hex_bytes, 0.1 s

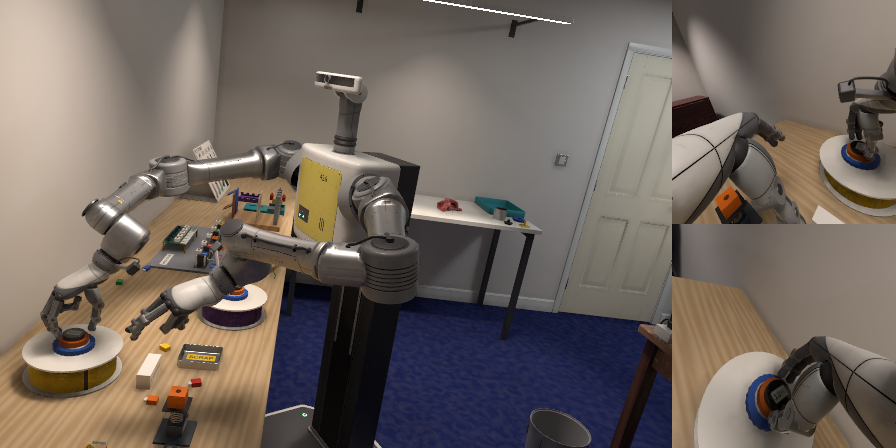R -495 604 1003, 0 100 0, -85 0 -53, 50, tips 13 18 134, 25 84 135, 7 84 135, -11 43 71. L -295 541 945, -50 86 8, 51 21 84, 104, tips 9 10 133, 25 -113 135, 7 -113 135, -11 -44 71. Base. Camera 1513, 4 27 96, 99 -14 0

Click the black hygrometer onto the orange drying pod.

7FF7FE82180080080085B80080080080080080080080080080080080080080080080080080000B800800800800800800800800800800800800800800800
